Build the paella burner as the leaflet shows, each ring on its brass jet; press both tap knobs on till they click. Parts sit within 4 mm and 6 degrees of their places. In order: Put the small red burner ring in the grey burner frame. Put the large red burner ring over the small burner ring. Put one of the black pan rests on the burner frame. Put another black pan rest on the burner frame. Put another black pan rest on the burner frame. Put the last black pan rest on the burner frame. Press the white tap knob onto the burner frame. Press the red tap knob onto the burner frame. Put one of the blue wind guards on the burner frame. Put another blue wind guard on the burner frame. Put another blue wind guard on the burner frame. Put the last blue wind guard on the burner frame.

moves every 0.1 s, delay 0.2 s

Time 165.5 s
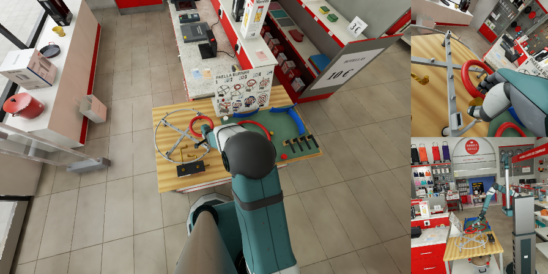C566 R498696337498600499478500597038t515521624i521573625m504576625e520567268 E577566

B441500500
B447500499
B455500499
B465500500
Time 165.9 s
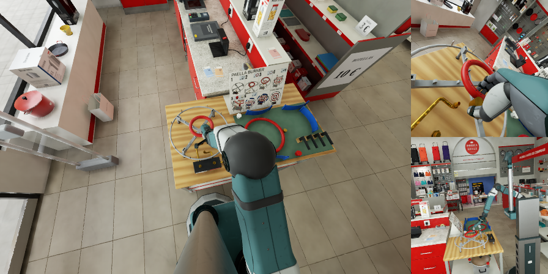C566 R499696337499600499478500597038t515521624i521573625m504576625e520567268 E577566

B478500500
hold
hold
R504499500 B500500500
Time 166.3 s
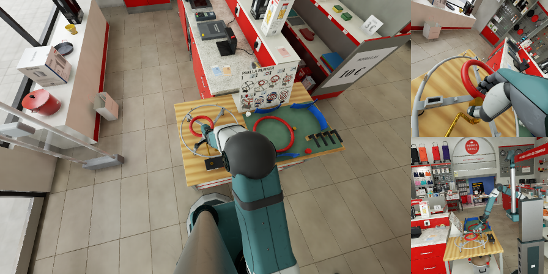C566 R499696337499600499478500597038t515521624i521573625m504576625e521567268 E577566

R508503501502502501500
R513507503503503501500
R523511505504505501500
R528512505504506501500
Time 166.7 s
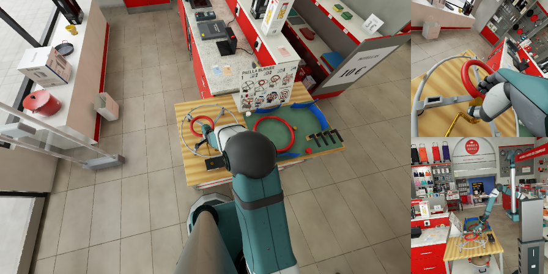C566 R500697338498600500479500598038t515521624i521573625m504576625e521568269 E577566

R523510503503505501500
R516507502503503501500
R510504501502502500500
hold
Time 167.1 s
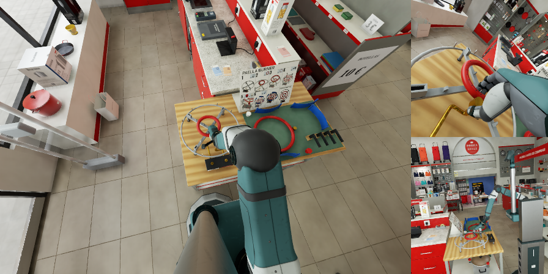C566 R509702340497600504486496599038t515521624i521573625m504576625e525572272 E577566

hold
hold
hold
R499500500
